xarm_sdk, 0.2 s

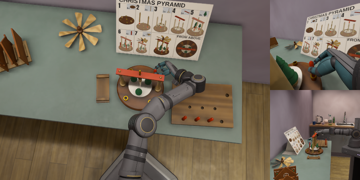R 319 -486 79, 56 55 -62, 72 -69 4, 2, tips 14 29 104, 13 50 105, 6 38 53. Base. Camera 125 -118 1192, 18 -20 -96, -76 -65 -1
arm.set_servo_cartesian([319.4, -486.3, 79.1, 176.7, -51.8, 49.0])
arm.set_gripper_position(21)
arm.move_thumb(14.4, 29.0, 104.2)
arm.move_index(13.1, 49.5, 105.4)
arm.move_middle(5.8, 37.6, 52.8)
base.move(0.0, 0.0, 0.0)

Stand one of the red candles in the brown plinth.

arm.set_servo_cartesian([319.4, -485.9, 71.8, 177.2, -51.7, 48.6])
arm.set_gripper_position(0)
arm.move_thumb(14.7, 44.4, 99.0)
arm.move_index(16.0, 32.6, 98.5)
arm.move_middle(5.7, 37.7, 52.7)
base.move(0.0, 0.1, 0.0)
